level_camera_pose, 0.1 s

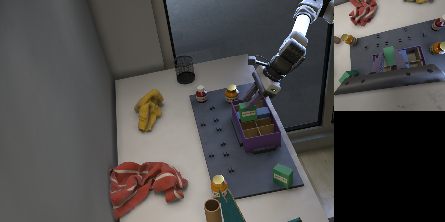R 122 925 1053, -64 76 -7, -12 -1 99, 28. Base. Camera 1094, -11 65 75, 99 16 0
R531731513436576493488499599028 B500500500

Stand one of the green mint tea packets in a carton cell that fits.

R530733513436576493488499599027
